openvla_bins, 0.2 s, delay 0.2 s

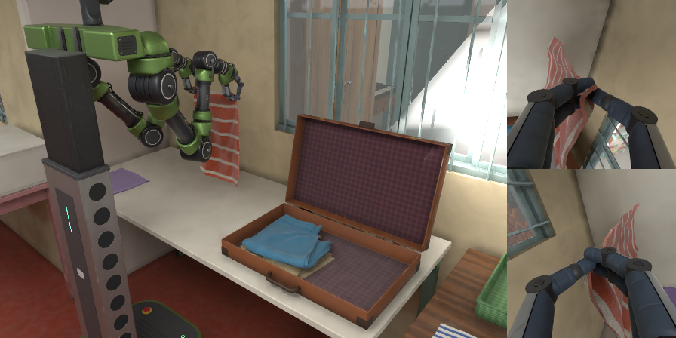R -72 -307 1818, 30 70 64, -70 62 -35, 0, tips 0 -4 141, 12 0 142, -12 8 145. L -267 -368 1975, 30 70 65, 44 -70 56, 0, tips 0 4 141, 12 -5 144, -12 -8 144. Base. Camera 1699, -2 -92 -39

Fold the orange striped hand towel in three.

140 131 143 128 128 128 0 128 128 128 128 128 128 128 128 128 138 130 144 128 128 128 0 128 128 128 128 128 128 128 128 128 128 128 128
